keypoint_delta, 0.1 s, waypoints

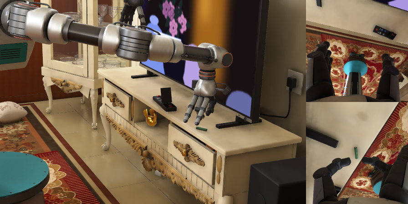R 203 598 1770, 0 100 0, -55 0 -83, 24, tips 0 -23 129, 23 103 129, 0 19 130, -23 103 129. L -74 339 2243, 0 100 0, 56 0 -83, 126, tips 0 76 145, 23 -74 147, 0 -74 147, -23 -74 147. Base. Camera 654, 1 29 96, 100 -2 0

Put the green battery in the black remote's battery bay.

R500517502498500497502500504t500502500i500499500m500502500r500499500 L500500500 B500500500
